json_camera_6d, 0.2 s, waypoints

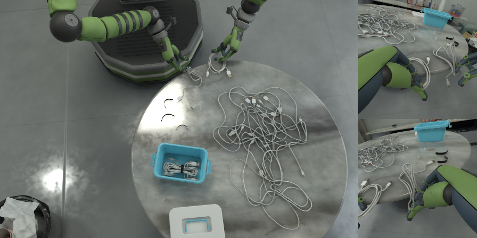R 28 -247 1495, 63 33 70, -9 93 -36, 15, tips 17 18 147, 15 64 144, 6 33 82. L 163 -287 1505, -63 39 66, -19 -91 36, 12, tips 16 -20 147, 15 -62 144, 7 -33 82. Camera 1777, -3 -36 -93
{"right": {"position": [0.028, -0.247, 1.495], "rotation": [0.769, -0.165, -0.618, -0.087, 0.930, -0.356], "gripper": 0.015, "thumb": [0.017, 0.018, 0.147], "index": [0.015, 0.064, 0.144], "middle": [0.006, 0.033, 0.082]}, "left": {"position": [0.163, -0.287, 1.505], "rotation": [-0.749, -0.098, -0.656, -0.193, -0.914, 0.358], "gripper": 0.012, "thumb": [0.016, -0.020, 0.147], "index": [0.015, -0.062, 0.144], "middle": [0.007, -0.033, 0.082]}}

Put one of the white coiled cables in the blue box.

{"right": {"position": [0.028, -0.247, 1.495], "rotation": [0.768, -0.165, -0.618, -0.086, 0.931, -0.355], "gripper": 0.018, "thumb": [0.015, 0.017, 0.147], "index": [0.015, 0.066, 0.144], "middle": [0.007, 0.034, 0.081]}, "left": {"position": [0.162, -0.286, 1.507], "rotation": [-0.801, -0.063, -0.595, -0.193, -0.914, 0.357], "gripper": 0.017, "thumb": [0.015, -0.019, 0.147], "index": [0.014, -0.068, 0.145], "middle": [0.007, -0.033, 0.081]}}
